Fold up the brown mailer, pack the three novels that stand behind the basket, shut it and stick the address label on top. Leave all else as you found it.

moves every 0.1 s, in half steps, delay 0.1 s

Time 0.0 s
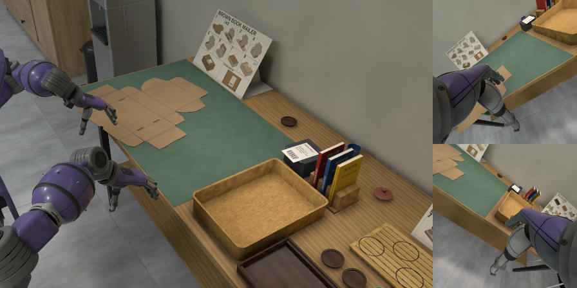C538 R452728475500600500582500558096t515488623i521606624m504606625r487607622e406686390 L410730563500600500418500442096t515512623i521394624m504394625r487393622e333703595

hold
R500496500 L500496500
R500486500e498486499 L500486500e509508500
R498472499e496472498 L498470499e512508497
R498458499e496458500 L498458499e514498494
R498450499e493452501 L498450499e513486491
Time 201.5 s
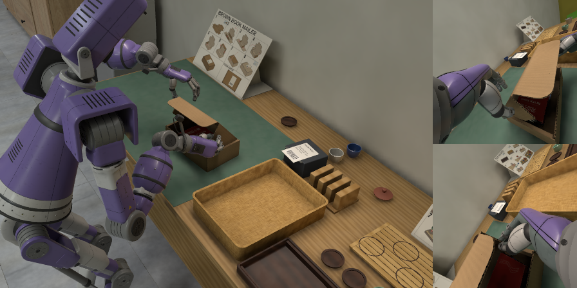C538 R512744571539532586585523453001t516535624i521550625m505552625r488550621e444758481 L482734620523596487403524509050t515486624i521421625m504420625r487420622e375706645

L517500504518536505500
L515500503517534504500
L502508497510522502500
L491516492503510502500
L490512493
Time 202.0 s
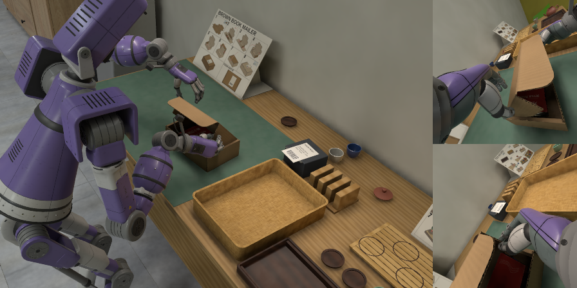C538 R512744571539532586585523453001t516535624i521550625m505552625r488550621e444758480 L484735620516598493409518537051t515486624i521421625m504420625r487420622e384705645

L495506497
hold
hold
Rt502511497i499496499m499493496 L491502499500494500500e485490504
R498502499t501504499i500499500m500498499 L481504496500492500500
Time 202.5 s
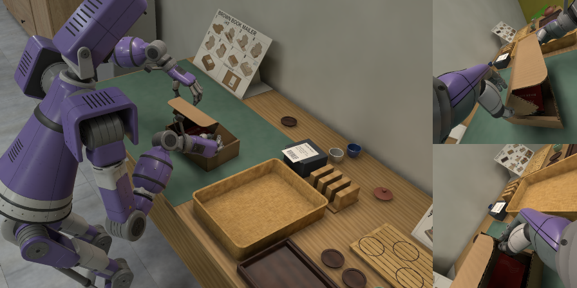C538 R512744571539532586585523453001t516535624i521550625m505552625r488550621e444758480 L483736619516599493409517537051t515486624i521421625m504420625r487420622e382705645

R497500493t500499500i500501500m500501500r500501500 L483502496500494500500
R496498485i500501500r500502500
R494494469t500498500i500505501m501502500r500502500 Li500501500
R491488457498500499500t500499500i500505501m501503500r500503500
R486484461495500494500t501496499i501511500m500508500r500508500
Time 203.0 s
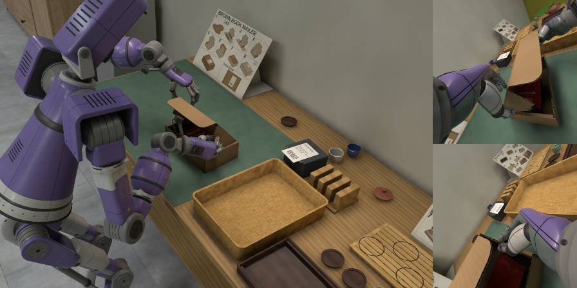C538 R511743566539532586585523453005t515531625i521550625m505554625r488552621e444758478 L480736619516599494407517533051t515486624i521420625m504420625r487420622e379704646

R481482475490502486500t500490499i500518501m499513500r500509500
R479482488483502479500t500490499i500514500r500510501e492498490
R476482493478504472500t499495500i500510499r500509501e495500494
R475480495476504469500t500501500i500503499
R473480493476504468500t500505500r500504500
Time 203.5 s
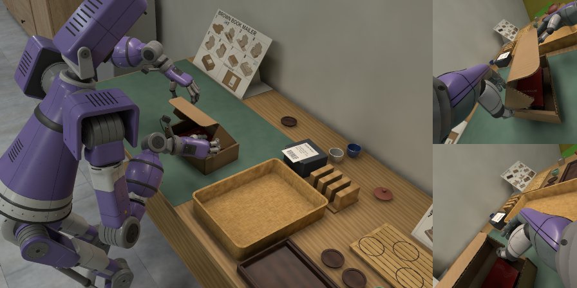C538 R506738561546537581586502450030t515522624i521566625m505567625r488565621e441757472 L481736619516599494407517533051t515486624i521420625m504420625r487420622e379704646

R473476493476504468500m499500500
R473476493476506471500
R471476497476506471500
R468474500476504471500e496500499
R465472505477500470500e501500498
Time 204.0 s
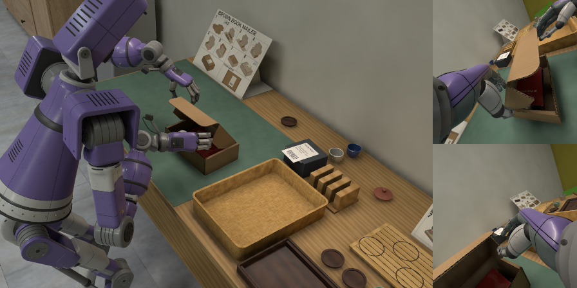C538 R499732559560539570580468449026t515526624i521567625m504567625r488568621e437757473 L481736619516599494407517533051t515486624i521420625m504420625r487420622e379704646

R460470512476496471500e503500502
R457472524475490473500
R456472535474486475500 Li500501500
R456478542474482477500
R455480547473478479500
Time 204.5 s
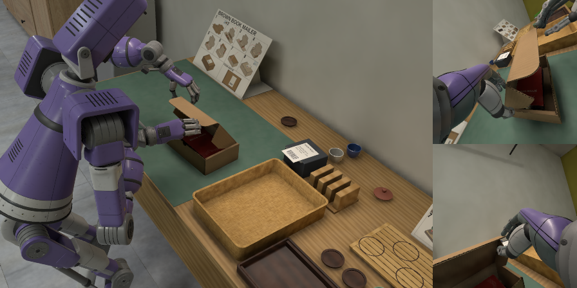C538 R488725564565539565571439465026t515526624i521567625m504567625r488568621e438758474 L481736619516599494407517533051t515486624i521420625m504420625r487420622e379704646

R460484548474478482500
R460486548472480481500e521504526
R462486544472482481500e522502528
R464486541472482481500
R468488539471484482500
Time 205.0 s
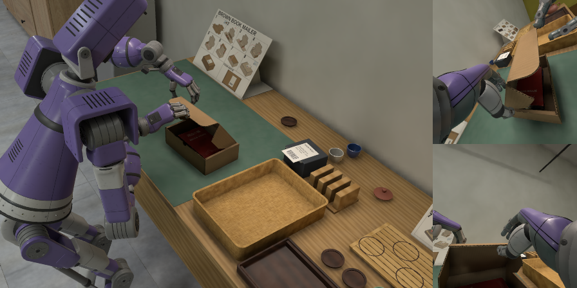C538 R478721576561545565563422495026t515526624i521567625m504567625r488568621e441759481 L481736619516599494407517533051t515486624i521421625m504420625r487420622e379704646

R468490536470484480500 L500502500
R467488533469486478500
R468488532469486478500
R468488529470488479500e515500537
R468488524471488482500
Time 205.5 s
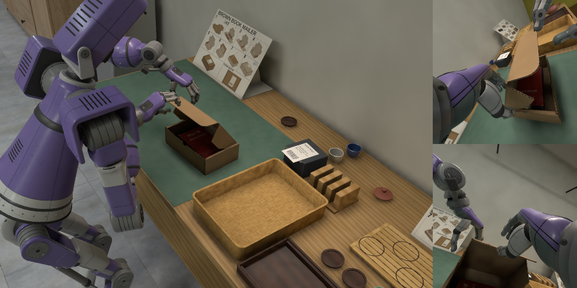C538 R470718585562551560546415524026t515526624i521567625m504567625r488568621e444759489 L481736619516599494407517533051t515486624i521421625m504420625r487420622e379704646

R480494515481492489500
hold
hold
hold
R517516504502504501500
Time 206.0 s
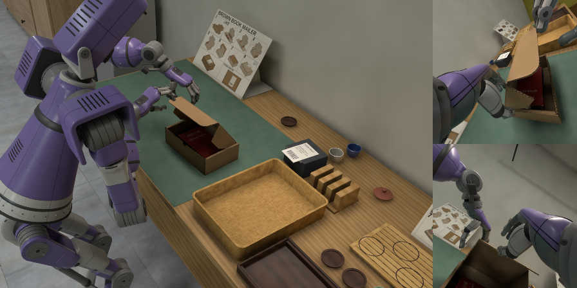C538 R466717587563553557539415536026t515526624i521567625m504567625r488568621e445759494 L481736619516599494407517533051t515486624i521421625m504420625r487420622e379704646

R531532512500508500500
R536540518500506500500
R531536522 L501500498
R519528515 L507496493500504500500
R505520503e507498493 L513492485500508500500
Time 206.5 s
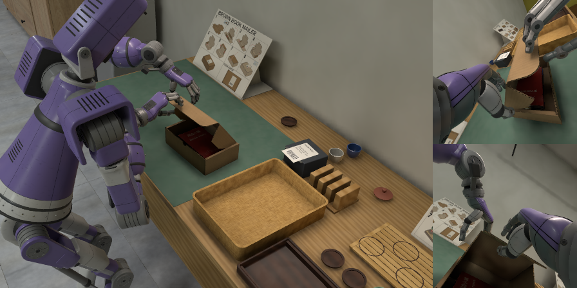C538 R473725591565553555541415534026t515526624i521567625m504567625r488568621e447758492 L481736619516599494407517534050t515486624i521421625m504420625r487420622e379704646

R496524495e501500484 L512498489
R491532492e496500478 L508508498
R490538493e493500475 L510522507
R493536495e496500481 L514530512
R498536499i500499500e499500484 L519536515i500499500
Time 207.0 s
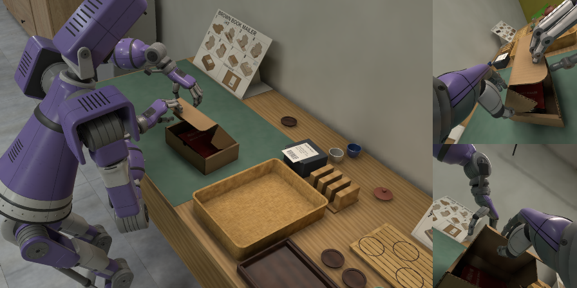C538 R472732590565553555541415534027t515526624i521568625m504569626r488568621e447758488 L484738617516599493409517537050t515486624i521421625m504420625r487420622e383705645

R502532501e501498488 L519534515
R505530503m501498499 L514530512
R509528508499500502500m501497499 L509524508
R512526511498500503500 L502518504
R514520512498500503500 L500508500
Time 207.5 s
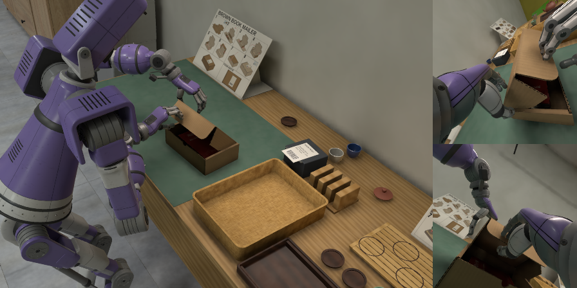C538 R473740591565553555541415534026t515526624i521567625m504569625r488568621e448758485 L487746620516599493409517537051t515486624i521421625m504420625r487420622e385708644

R509514508m500497500 L498502499
Rm500499500 Li500501500
Rm500501500
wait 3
R503502502 Li501502500
R505510503496500502500 L498502499
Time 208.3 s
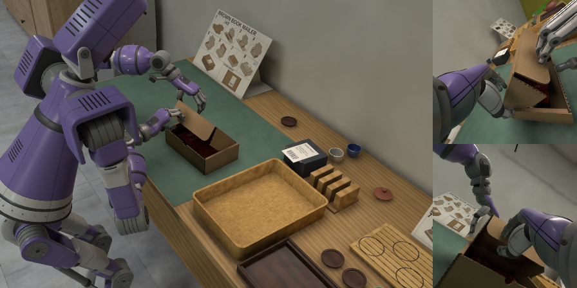C538 R474742592564554554542416534026t515526624i521568625m504567625r488568621e448758486 L487746620516598493409517536051t515486624i520420625m504420625r487420622e385709644

R505520506494500505500 L495504497
R505526506493500507500i500498500 L495506494
R502524504494500508500 L493508493
R502522501494500508500 L492508494i501503500
R500522500494500505500 L492510494
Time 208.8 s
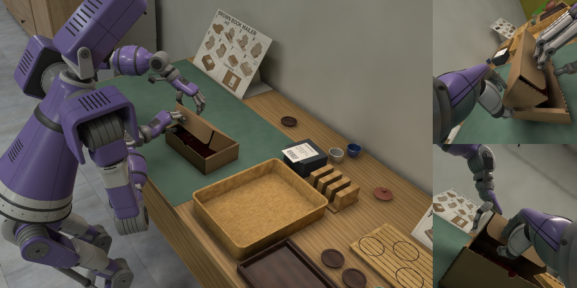C538 R474746592562558553545419537025t515526624i521566625m504567625r488568621e448758486 L486747620516598494409518536051t515486624i521420625m504420625r487420622e384709644

R499522497494500505500i500502501 L493510493
R498522496493500507500m499501501 L491512492
R498520496494502508500i500503500e500500500 L491512492
R497520498495502507500i500503500 L493514493
R498520496i500502500 L493514493i502506499
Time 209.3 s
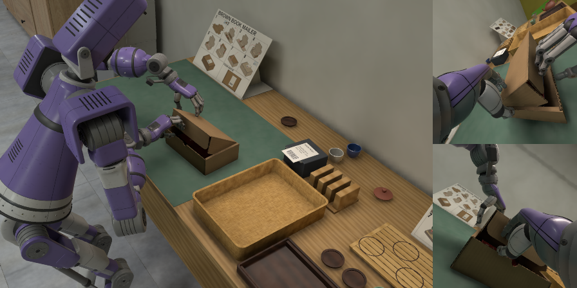C538 R473751591559564550549423541025t515526624i521566626m504566625r488568621e446758484 L484749618517598494408518536052t515486624i520419626m504420625r487420622e382710644

R496520495i500500501 L491514492
R496518495i500499500m500503502 L491516492
R495516494m500504502 L493518493i502507500
R495512494 L493520493i503507500
R496510495 L493520493
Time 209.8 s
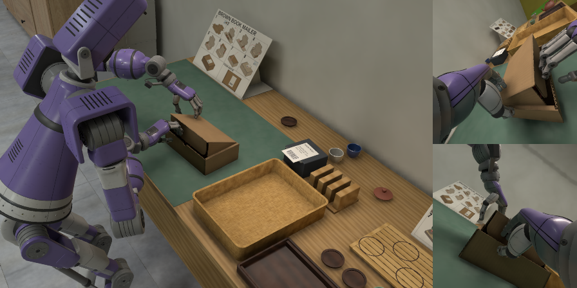C538 R471756590558565549550424542024t515526624i521567625m504565625r488568621e445758482 L483750617517598493409519536051t515486624i520419625m504420625r487420622e381710643

Ri500501500m500506501 L493518493i503508500
hold
Ri500502500m500507501
Li503509500
R503496499m500507502
R495494494m500508502 L493514493i503509500
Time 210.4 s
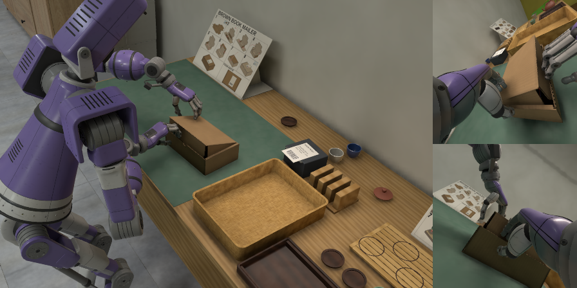C538 R470757589558565549550424542025t515526624i521567625m504565625r488568621e444758481 L483751617518598493408519535051t515486624i521419625m504420625r487420622e380711643

R489488485i500502501 L491516492501504506500
R486478478i500500501 Li502509500
R489468478i500499500m500498499 L497510498
R494460477m500495499 Li500505500
R502458477m500495499e508498491 L497510498
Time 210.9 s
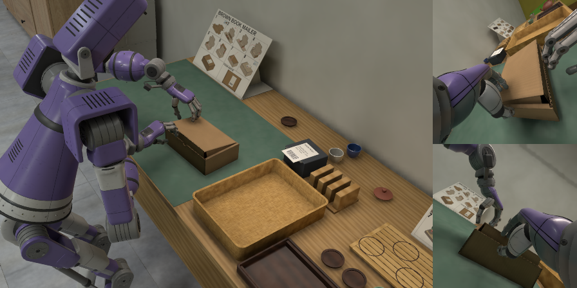C538 R467752584558565549550424542028t515526624i521567626m504571626r488568621e443758478 L482753616517598493409518537049t515486624i523424626m504420625r487420622e380711643

R513468482499500502500e516496491 L496508499i500503499
R522482489496500502500 L496510499i499502499
R537494499494500505500 Li499502499
R549500507492500509500 L498510499i499501500
R551500514492500512500 L497508501i499501500
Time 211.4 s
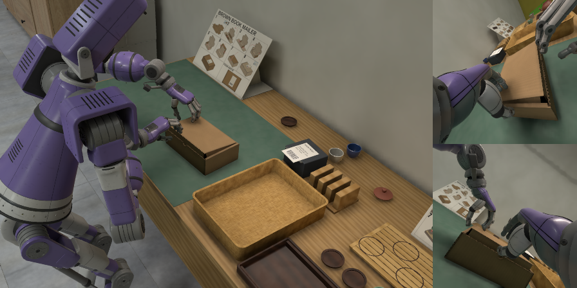C538 R473747581556569547553427544026t515526624i521567625m504568626r488568621e446757477 L482753616517598493409518537049t515486624i522423625m504420625r487420622e380711643

R549504514493500510500 L497510501i499500500
R534512511495502507500
R517522504e513498499 L499510502i499500500
R503530499499500502500 L499510502i499499500
R496536495
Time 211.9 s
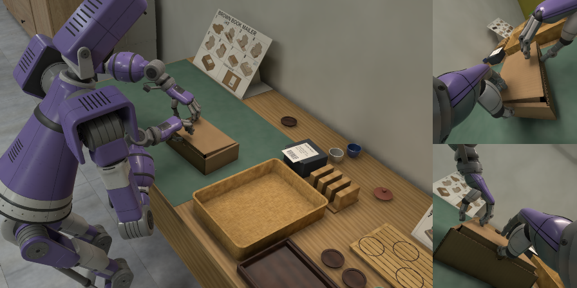C538 R481750583552574543557433547026t515526624i521567625m504568626r488568621e452757480 L482754616517598493409518537049t515486624i521423625m504420625r487420622e380712643

R493538495 L499512502
R495532497 L499514502i500498501
R498524499 Li500498501
R500516500 L500504500
R502510501 L500494500
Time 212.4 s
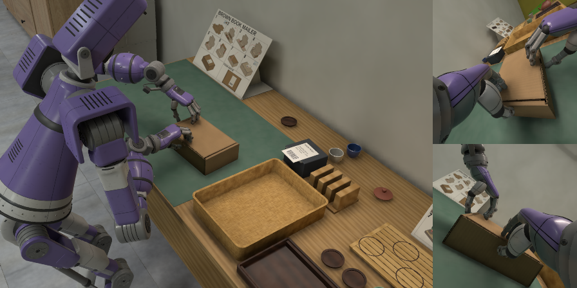C538 R480758582551574543557433547026t515526624i521567625m504568626r488568621e450756477 L481755616516598493409518537050t515486624i521422625m504420625r487420622e380712643

L500482500i500498500
L501482503
hold
L500500500
Li500501500
R500500500t500501501i500497500r500498500 L500496500t500497500i500503500m500502500r500503500
R500484500t500503501i500495500r500496500 L500472500t500492500i500509500m500508500r500509500
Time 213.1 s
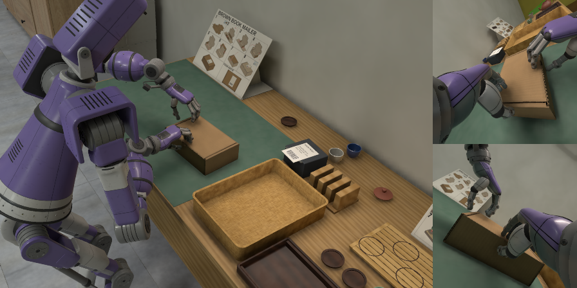C538 R480758583551574543557433547026t515526624i521567625m504568625r488568621e450756476 L481753616516599494409517537051t515486624i521420626m504420625r487420622e380711643

R502466497499500502500t500504500i500495500 L502448501t500488500i500512500m500512500r500512500
R514460483494500508500t500506500i500495500r500496500 L505446506499500497500t500496500i500505500m500505500r500505500
R526468467488498514500t500503499i500499499m500498499r500496500e537488489 L514460512498498492500t500495499i500503499r500505500
R546472454487496515500t500507498i500497499m500496499e559478475 L526472525494496484500t500501500i500503500m500502500
R563472451485496514500t499502500i500499500m500495500e572468467 L538480536493494478500t500497500m500505500
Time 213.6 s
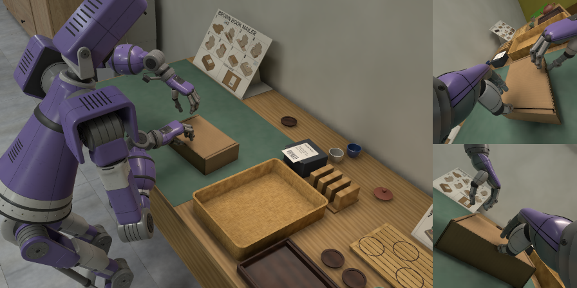C538 R483752579547579540560438550017t516532624i521561625m504567625r488562621e453756476 L483743617518598493409520536033t515477624i521430625m504429625r487430622e380708644

R579472450485494511500 L549488546492492473500
R590474451485492511500t500496501i500502501m500499501 L555492550490492469500t500500501m501500500
R597476448485492511500t501504499i500497500m500499500 L557500554488490468500t500495499i500504499m500501500
R596476445485492514500t501500500i500500501m500498500 L559500555490490466500t500499500i500500499
R593478443484492516500t500500501i500500499e571412440 L557504554491490467500t500496500i500501500
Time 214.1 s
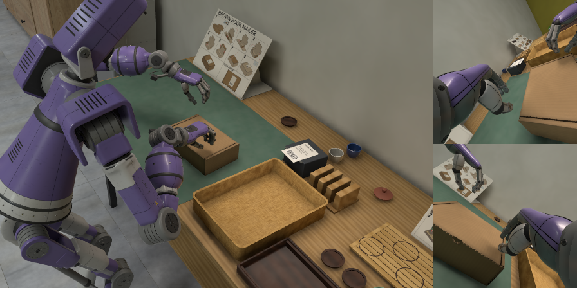C538 R503746566536588532563452561013t515533624i521560626m504563626r488561621e473743465 L496739628541590487414543528026t515475624i521434625m504432625r488433622e382713642

R593478440482492519500t499498501i500501500 L557506554491490467500t500500501i500498500
R591478439481492521500 L560508554491490467500
R590478436480492522500 L557508551493490468500t500501500i500499500
R590480436480492522500 L538506533495492479500
R583480440482492522500
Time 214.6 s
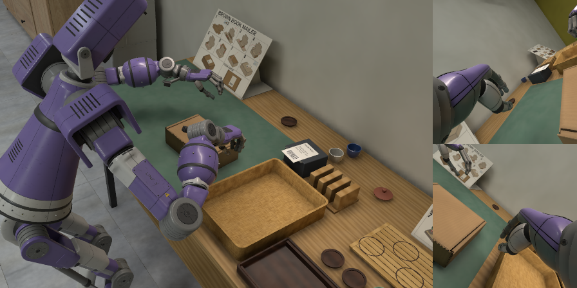C538 R526740550519596519565473572012t515533625i521560626m504561625r488561621e488721451 L512740642566573484429568517024t515472625i521434625m504434625r488433622e394726633

R551486462488496514500 L502500501
R517494485
hold
hold
hold
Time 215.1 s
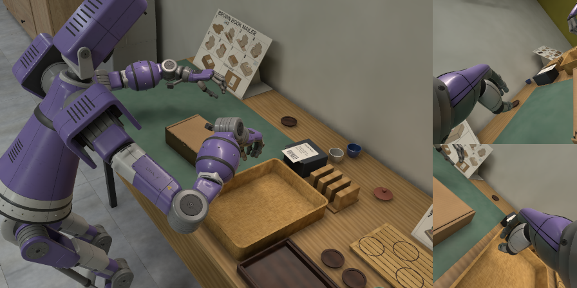C538 R537738541509599510564486576012t515533625i521560626m504561625r488561621e492712450 L514740643569571485431571515024t515473624i521434625m504434625r488433622e396727632

hold
R497502501
hold
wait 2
B500498496
B502492485
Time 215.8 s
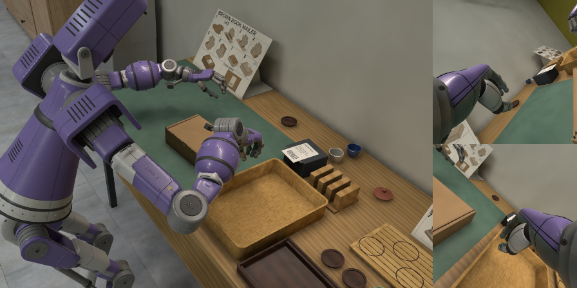C538 R536738541509599510564486575012t515533625i521560626m504561625r488561621e492713449 L514740643569571485431570515024t515473624i521434625m504434625r487433622e396727632

R500500500 B504484469
B506476454
B507470444
B507467438
B507468438
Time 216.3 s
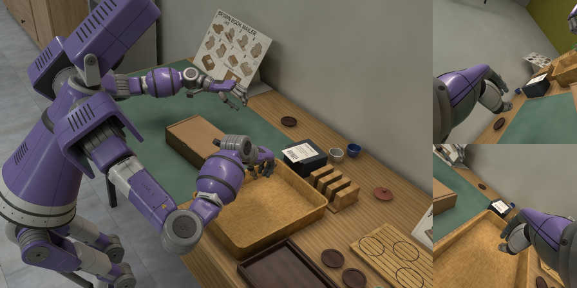C538 R545738513510599509574486566012t515533625i521560626m504561625r488561621e489713432 L538740617566571475434571525024t515473624i521434625m504434625r487433622e415727624

B507470442
B506476453
B504483466
R497500503500500500500 B502491482
R497498503
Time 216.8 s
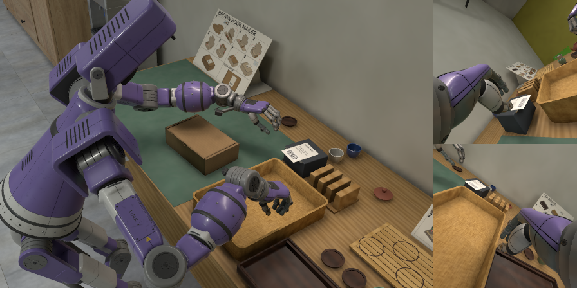C538 R551738478512599507584486552012t515533625i521560626m504561625r488561621e481713405 L561740581561571465439570536024t515473624i521434625m504434625r487433622e444727608

hold
hold
hold
hold
L513536491
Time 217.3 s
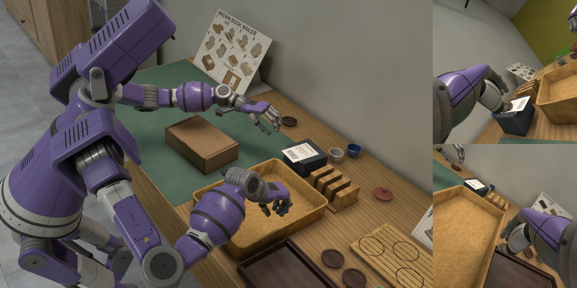C538 R551738478512599507584486552012t515533625i521560626m504561625r488561621e480713404 L561740581561571465439570536024t515473624i521434625m504434625r488433622e445727607

L524570484500502500500
L525578480
L519558487
L508532494
L502512501
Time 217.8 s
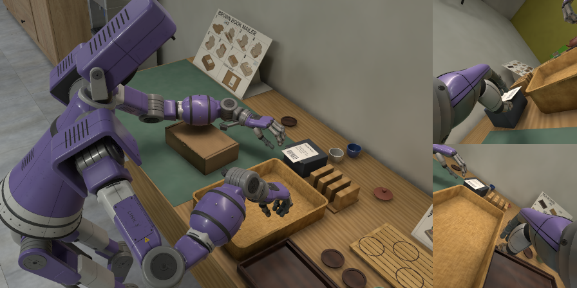C538 R551738478512599507584486552012t515533625i521560626m504561625r488561621e480713404 L566755578561571464439571536024t515473624i521434625m504434625r487433622e451732598

hold
hold
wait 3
L499498502
hold
hold
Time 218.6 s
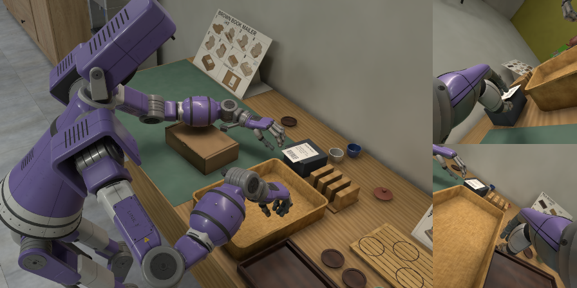C538 R551738478512599507584486552012t515533625i521560626m504561625r488561621e480713404 L566755578561571464439570536024t515473624i521434625m504434625r487433622e451733597

hold
L514504489
L526508483
L531510480
L528508483
L526506483
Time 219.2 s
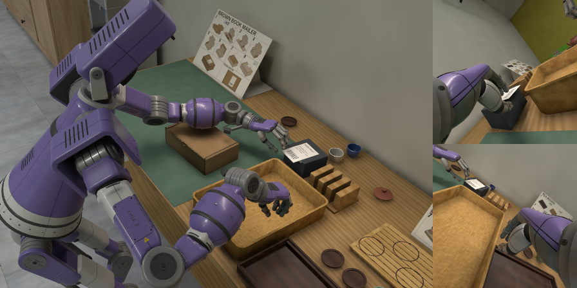C538 R551738478512599507584486552012t515533625i521560626m504561625r488561621e480713404 L569756576561571464439571536024t515473624i521434625m504434625r487433622e456732594

L525502485
L517500491
hold
hold
hold
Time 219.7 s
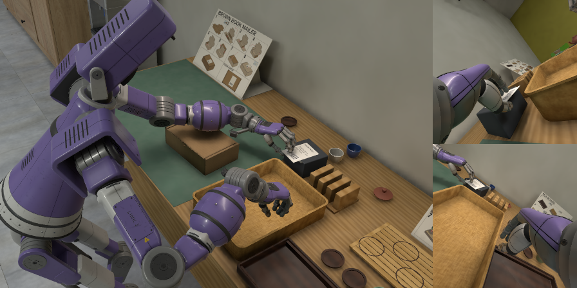C538 R551738478512599507584486552012t515533625i521560626m504561625r488561621e480713404 L575757573561571464439570536024t515473624i521434625m504434625r487433622e461729589

hold
hold
Le500508487
hold
hold
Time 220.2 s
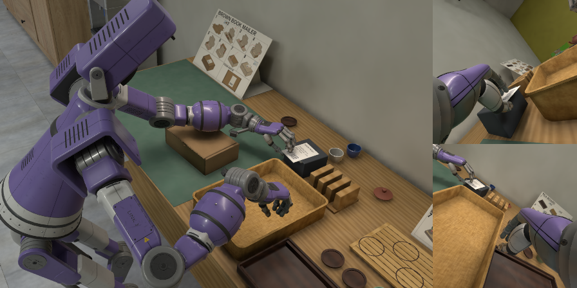C538 R551738478512599507584486552012t515533625i521560626m504561625r488561621e480713404 L575757573561571464439571536024t515473624i521434625m504434625r487433622e461730588

hold
Lt500497500i500502500m500502500r500503500
Lt500494500i500504500m500505500r500506500
Li500504500
Lt500495500i500505500m500505500r500506500
Lt500495500i500505500m500505500r500506500
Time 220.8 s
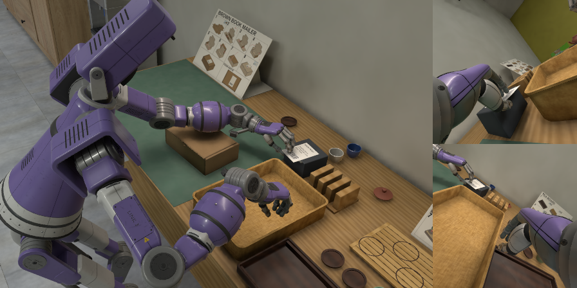C538 R551738478512599507584486552012t515533625i521560626m504561625r488561621e480713404 L575757573561571464439570536016t515468625i521437625m504438625r487438622e461730588

Li500505500m500505500r500506500
Lt500495500i500505500m500505500r500506500
Lt500495500i500505500m500501500r500506500
Lt500494500i500505500
Lt500496499i500502499m500503499r500502499
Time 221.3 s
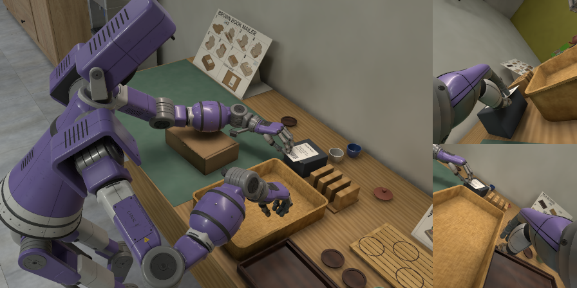C538 R551738478512599507584486552012t515533625i521560626m504561625r488561621e480713404 L575757573561571464439571536006t515464625i521443626m504443626r487446622e461730588

Lt501491497i500505498m500504499r501504498
Lt502486494i500507496m500505498r501505498
Lt502486495i499508497m501505498r501504498
L502498501i499509497m501506498r501505498
L502490501
